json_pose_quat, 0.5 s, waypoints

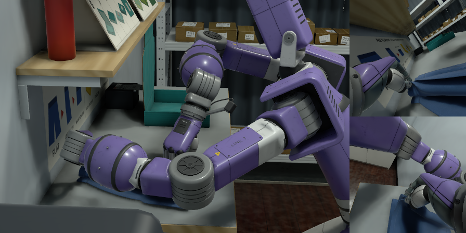R 343 266 92, 2 -11 -99, 33 94 -9, 0, tips 15 50 121, 23 59 126, 5 50 122, -12 51 122. L 634 213 65, 22 -45 -86, -40 76 -50, 0, tips 16 -46 122, 21 -58 126, 4 -52 123, -12 -51 122. Base. Camera 10 1414 655, 28 -90 -33, -95 -30 1
{"right": {"position": [0.343, 0.266, 0.092], "rotation": [0.018, 0.165, 0.985, -0.051], "gripper": 0.000, "thumb": [0.015, 0.050, 0.121], "index": [0.023, 0.059, 0.126], "middle": [0.005, 0.050, 0.122], "ring": [-0.012, 0.051, 0.122]}, "left": {"position": [0.634, 0.213, 0.065], "rotation": [0.053, -0.229, 0.938, -0.255], "gripper": 0.000, "thumb": [0.016, -0.046, 0.122], "index": [0.021, -0.058, 0.126], "middle": [0.004, -0.052, 0.123], "ring": [-0.012, -0.051, 0.122]}, "base": [0.000, 0.000, 0.000]}

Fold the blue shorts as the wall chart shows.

{"right": {"position": [0.343, 0.277, 0.046], "rotation": [0.018, 0.152, 0.986, -0.062], "thumb": [0.021, 0.081, 0.099], "index": [0.020, 0.032, 0.113], "middle": [0.005, 0.045, 0.119], "ring": [-0.012, 0.052, 0.122]}, "left": {"position": [0.634, 0.218, 0.042], "rotation": [0.054, -0.234, 0.931, -0.276], "thumb": [0.021, -0.082, 0.099], "index": [0.020, -0.031, 0.112], "middle": [0.005, -0.044, 0.119]}}
